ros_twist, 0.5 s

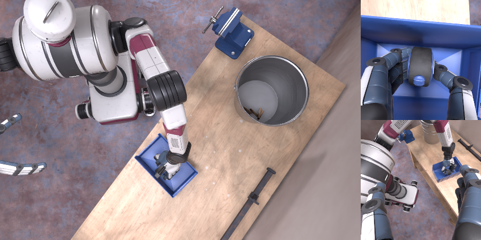R 420 -66 1461, -23 73 -64, 96 30 -1, 126, tips 0 -75 145, 23 74 147, 0 74 147, -23 74 147. L 561 250 949, 26 -37 -89, -81 -58 0, 25, tips 0 22 144, 23 -22 146, 0 -22 147, -23 -22 146. Camera 508 328 2251, -11 2 -99, 16 99 1

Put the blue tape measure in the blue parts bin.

right_twist: {linear: {x: 0.000, y: 0.000, z: 0.000}, angular: {x: 0.00, y: 0.00, z: 0.00}}
right_gripper: {position: 0.126}
right_thumb: {thumb_x: 0.000, thumb_y: 0.000, thumb_z: 0.000}
right_index: {index_x: 0.000, index_y: 0.000, index_z: 0.000}
right_middle: {middle_x: 0.000, middle_y: 0.000, middle_z: 0.000}
right_ring: {ring_x: 0.000, ring_y: 0.000, ring_z: 0.000}
left_twist: {linear: {x: 0.000, y: 0.000, z: -0.043}, angular: {x: 0.00, y: 0.00, z: 0.00}}
left_gripper: {position: 0.011}
left_thumb: {thumb_x: 0.000, thumb_y: 0.000, thumb_z: 0.000}
left_index: {index_x: 0.000, index_y: 0.000, index_z: 0.000}
left_middle: {middle_x: 0.000, middle_y: 0.000, middle_z: 0.000}
left_ring: {ring_x: 0.000, ring_y: 0.000, ring_z: 0.000}
